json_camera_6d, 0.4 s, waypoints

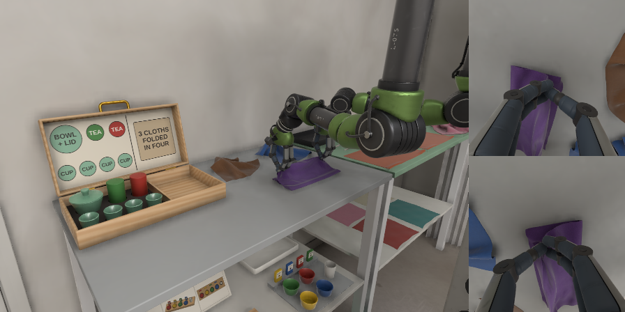R 349 -3 1173, 2 95 33, 55 26 -79, 0, tips 0 -8 144, 12 2 145, -12 4 146. L 163 41 1050, 2 95 32, -66 -23 72, 0, tips 0 5 144, 12 1 145, -12 -4 146. Base. Camera 1290, -1 -95 -32
{"right": {"position": [0.349, -0.003, 1.173], "rotation": [0.832, -0.194, 0.520, 0.555, 0.263, -0.789], "gripper": 0.000, "thumb": [0.000, -0.008, 0.144], "index": [0.012, 0.002, 0.145], "middle": [-0.012, 0.004, 0.146]}, "left": {"position": [0.163, 0.041, 1.050], "rotation": [-0.752, 0.223, -0.620, -0.659, -0.233, 0.715], "gripper": 0.000, "thumb": [0.000, 0.005, 0.144], "index": [0.012, 0.001, 0.145], "middle": [-0.012, -0.004, 0.146]}, "base": [0.000, 0.000, 0.000]}

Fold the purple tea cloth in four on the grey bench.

{"right": {"position": [0.340, 0.017, 1.193], "rotation": [0.837, -0.191, 0.513, 0.548, 0.264, -0.794], "gripper": 0.000, "thumb": [0.000, 0.012, 0.132], "index": [0.012, -0.013, 0.137], "middle": [-0.012, -0.014, 0.137]}, "left": {"position": [0.154, 0.061, 1.071], "rotation": [-0.746, 0.226, -0.626, -0.665, -0.231, 0.710], "gripper": 0.000, "thumb": [0.000, -0.015, 0.132], "index": [0.012, 0.016, 0.136], "middle": [-0.012, 0.013, 0.138]}, "base": [0.000, 0.000, 0.000]}
